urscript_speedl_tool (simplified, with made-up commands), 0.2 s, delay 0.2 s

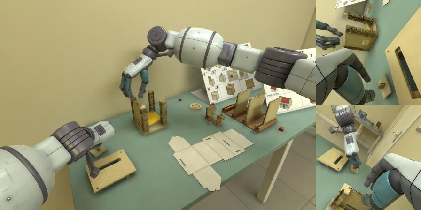R -115 339 676, -10 99 -6, -87 -11 -48, 21, tips 22 37 154, 30 78 155, 6 78 155. L -269 455 520, -52 71 46, -59 9 -80, 11, tips 21 -36 153, 23 -80 154, 8 -54 93. Base. Camera 517, -3 51 86, 100 6 0

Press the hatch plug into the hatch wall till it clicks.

right: speedl(in_tool([-0.005, -0.015, 0.131, 0.00, 0.00, 0.00]), a=5)
right: rq_move(211)
right: set_thumb([0.000, 0.000, 0.000])
right: set_index([0.000, 0.000, 0.000])
right: set_middle([0.000, 0.000, 0.000])
left: speedl(in_tool([0.047, 0.004, 0.052, 0.01, -0.02, 0.02]), a=5)
left: rq_move(231)
left: set_thumb([0.000, 0.000, 0.000])
left: set_index([0.000, 0.000, 0.000])
left: set_middle([0.000, 0.000, 0.000])
set_base([0.000, 0.000, 0.00])
